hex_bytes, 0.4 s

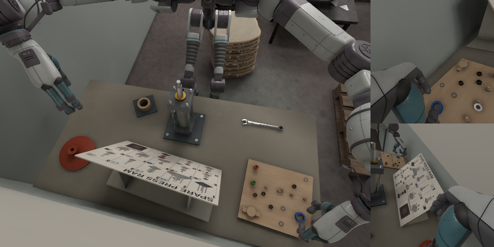R -390 484 349, 0 100 0, 47 0 -88, 87, tips 21 4 153, 34 111 155, 10 111 155. L 353 746 0, -13 99 11, 64 0 77, 23, tips 24 -27 134, 25 -88 135, 8 -54 93. Base. Camera 789, -5 90 44, 100 6 0

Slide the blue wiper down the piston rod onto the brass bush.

8008008008008008004588008008008008008008008008007DB814906800800800CDA800800800800800800800800800800800800
